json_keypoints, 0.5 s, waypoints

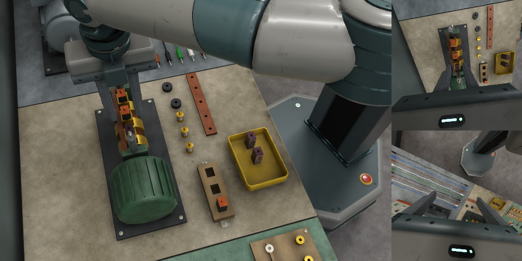R 322 -301 399, 0 0 -100, 0 100 0, 128. L 699 -30 184, 0 0 -100, -96 28 0, 35. Camera 809 380 763, -29 -45 -85, -85 52 2
{"right": {"points": [322.4, -301.2, 518.6, 322.0, -374.8, 398.4, 322.3, -226.8, 398.9]}, "left": {"points": [699.4, -31.1, 303.8, 673.1, -22.9, 183.9, 725.7, -38.1, 183.8]}}

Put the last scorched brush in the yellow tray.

{"right": {"points": [322.7, -301.1, 518.6, 322.4, -374.8, 398.4, 322.6, -226.8, 398.7]}, "left": {"points": [703.8, -17.4, 300.7, 677.3, -9.1, 180.8, 729.9, -24.3, 180.6]}}
